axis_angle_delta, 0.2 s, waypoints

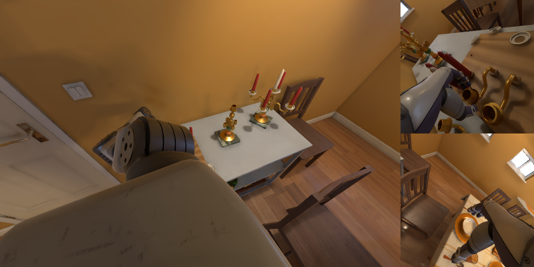R 488 -391 1321, 0 0 -100, 100 0 0, 96, tips 15 -12 123, 21 106 124, 4 106 125, -13 107 122, -28 104 102. L 104 656 874, 0 -2 -100, -85 53 -1, 44, tips 15 -17 124, 23 -76 126, 7 -76 125, -10 -41 66, -22 -39 59. Base. Head 66 50. Camera 81 70 1600, 26 59 -77, 92 -40 0

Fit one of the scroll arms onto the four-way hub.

right position: 0.0 0.0 -0.1
left rotation: 0.44 0.17 0.88 0.7; gripper: 3.3; thumb: 0.0 -0.6 0.0; index: 0.0 0.6 0.0; middle: 0.0 0.5 0.0; ring: 0.0 0.0 -0.1; little: 0.0 0.0 -0.1
base: 0.0 0.0 0.0
head: -0.1 0.0
